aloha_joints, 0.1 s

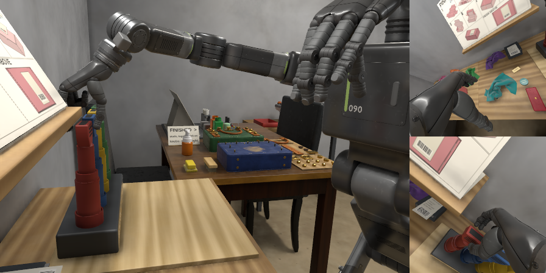R joints 104 34 -99 60 75 -67 46, 678 -292 303, 0 0 -100, 96 -27 0, 42, tips 16 18 124, 23 75 125, 6 74 125, -10 40 61, -22 39 56. L joints 99 41 -63 110 71 -102 61, 468 161 406, 0 0 -100, -100 0 0, 96, tips 15 12 123, 21 -106 124, 4 -106 125, -13 -107 122, -28 -104 102. Torso joints 334. Base. Camera 821 406 434, -54 -81 -22, -84 55 2
[1.720, 0.723, -1.108, 1.914, 1.244, -1.789, 1.066, 1.00, 0.015, 0.012, 0.123, 0.021, -0.106, 0.124, 0.004, -0.106, 0.125, -0.013, -0.107, 0.122, -0.028, -0.104, 0.102, 1.811, 0.594, -1.723, 1.045, 1.301, -1.163, 0.796, 0.43, 0.016, 0.018, 0.124, 0.023, 0.075, 0.125, 0.006, 0.074, 0.125, -0.010, 0.040, 0.061, -0.022, 0.039, 0.056, 0.334, 0.000, 0.000, 0.000]

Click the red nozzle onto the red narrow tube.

[1.720, 0.723, -1.108, 1.914, 1.243, -1.789, 1.066, 1.00, 0.015, 0.012, 0.123, 0.021, -0.106, 0.124, 0.004, -0.106, 0.125, -0.013, -0.107, 0.122, -0.028, -0.104, 0.102, 1.812, 0.593, -1.722, 1.043, 1.301, -1.163, 0.795, 0.42, 0.016, 0.018, 0.124, 0.023, 0.075, 0.125, 0.006, 0.074, 0.126, -0.010, 0.040, 0.064, -0.020, 0.039, 0.059, 0.334, 0.000, 0.000, 0.000]
